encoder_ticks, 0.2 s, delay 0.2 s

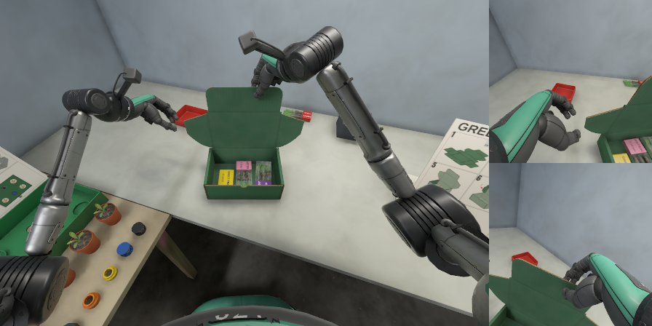R joints 46 22 -32 109 22 -80 48, 582 -64 304, 28 30 -91, 96 -5 28, 7, tips 15 35 124, 24 57 126, 6 57 125, -10 40 66, -22 39 60. L joints 30 24 -8 97 42 -72 33, 593 184 199, 9 -56 -82, -99 -15 0, 28, tips 15 -25 124, 23 -68 125, 6 -69 125, -10 -40 66, -22 -39 60. Torso joints 304. Base. Head -3 46. Camera 109 -4 575, 64 -4 -76, -5 -100 0
2576,2301,1685,3288,2293,1142,2589,7,15,35,124,24,57,126,6,57,125,-10,40,66,-22,39,60,2388,2318,1958,3149,2524,1234,2425,28,15,-25,124,23,-68,125,6,-69,125,-10,-40,66,-22,-39,60,304,0,0,2048,2014,2572

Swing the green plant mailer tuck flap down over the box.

2576,2301,1685,3288,2293,1142,2589,0,16,44,122,23,48,125,6,51,124,-10,40,65,-21,39,60,2388,2318,1959,3149,2524,1234,2425,28,15,-25,124,23,-68,125,6,-69,125,-10,-40,66,-21,-39,60,304,0,0,2048,2013,2572
